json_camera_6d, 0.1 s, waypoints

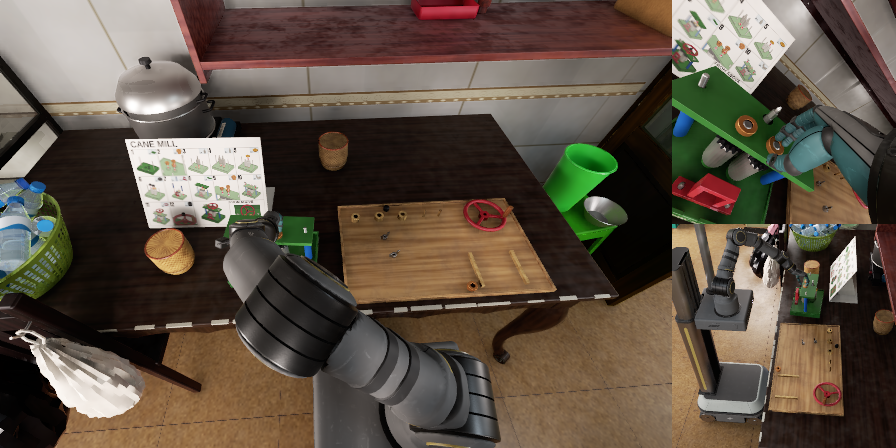R -162 28 764, -1 49 87, 17 -85 49, 22, tips 13 24 104, 18 57 106, 4 60 108. Base. Camera 1544, 0 -61 -79
{"arm": {"position": [-0.162, 0.028, 0.764], "rotation": [-0.985, -0.158, 0.075, 0.175, -0.855, 0.489], "gripper": 0.022, "thumb": [0.013, 0.024, 0.104], "index": [0.018, 0.057, 0.106], "middle": [0.004, 0.060, 0.108]}, "base": [0.000, 0.000, 0.000]}

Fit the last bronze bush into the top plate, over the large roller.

{"arm": {"position": [-0.162, 0.028, 0.764], "rotation": [-0.985, -0.157, 0.066, 0.169, -0.853, 0.493], "gripper": 0.019, "thumb": [0.013, 0.024, 0.104], "index": [0.018, 0.055, 0.106], "middle": [0.004, 0.056, 0.107]}, "base": [0.001, 0.000, 0.001]}
